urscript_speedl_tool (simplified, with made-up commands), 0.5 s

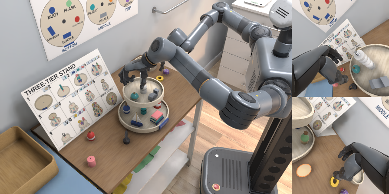R 47 854 1157, 0 100 1, -98 0 21, 49, tips 17 14 124, 26 79 125, 6 80 124, -13 40 67. L -51 708 854, -10 99 -11, 92 5 -38, 53, tips 17 -11 124, 27 -80 125, 6 -81 125, -13 -40 66. Base. Camera 970, 0 68 74, 100 0 0

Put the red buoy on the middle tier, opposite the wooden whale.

right: speedl(in_tool([0.151, -0.083, 0.081, 0.00, 0.00, 0.00]), a=5)
right: rq_move(126)
right: set_thumb([0.000, 0.000, 0.000])
right: set_index([0.000, 0.000, 0.000])
right: set_middle([0.000, 0.000, 0.000])
right: set_ring([0.000, 0.000, 0.000])
left: speedl(in_tool([-0.104, -0.120, 0.154, -0.06, 0.12, -0.14]), a=5)
left: rq_move(140)
left: set_thumb([0.000, -0.017, 0.000])
left: set_index([-0.001, 0.018, 0.000])
left: set_middle([0.000, 0.015, -0.002])
left: set_ring([0.000, 0.001, -0.001])
set_base([0.000, 0.000, 0.000])
